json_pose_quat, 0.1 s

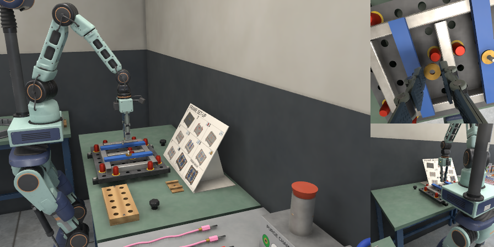R 388 -110 939, 1 -1 -100, 1 -100 1, 27. Base. Camera 144 -1626 1454, 32 90 -29, 94 -34 -1
{"arm": {"position": [0.388, -0.110, 0.939], "rotation": [0.005, 1.000, 0.005, 0.003], "gripper": 0.027}, "base": [0.000, 0.000, 0.000]}

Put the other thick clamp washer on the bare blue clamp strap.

{"arm": {"position": [0.376, -0.081, 0.936], "rotation": [0.001, 1.000, 0.005, 0.000], "gripper": 0.000}}
